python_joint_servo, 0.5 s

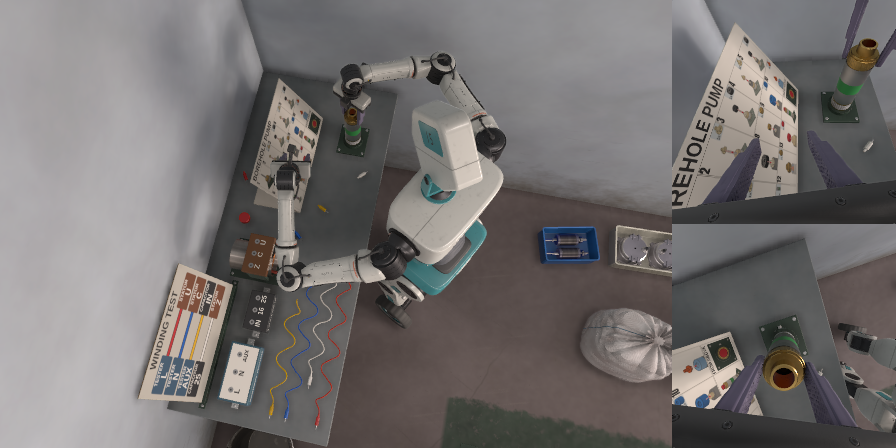R joints 88 27 -77 84 -93 101 144, 513 -128 214, 0 0 -100, -100 -5 0, 59. L joints 59 46 -47 107 -105 75 -1, 549 130 233, 40 -49 -78, -77 -63 0, 70. Torso joints 397. Base. Camera -99 541 1912, 22 -18 -96, -75 -66 -4
right.servo_j([1.531, 0.469, -1.347, 1.473, -1.630, 1.770, 2.514])
right.gripper.move(0.059)
left.servo_j([1.031, 0.798, -0.817, 1.863, -1.836, 1.309, -0.020])
left.gripper.move(0.070)
torso.move(0.397)
base.move(0.000, 0.000, 0.000)

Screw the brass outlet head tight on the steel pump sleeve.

right.servo_j([1.526, 0.467, -1.340, 1.472, -1.635, 1.776, 2.902])
right.gripper.move(0.071)
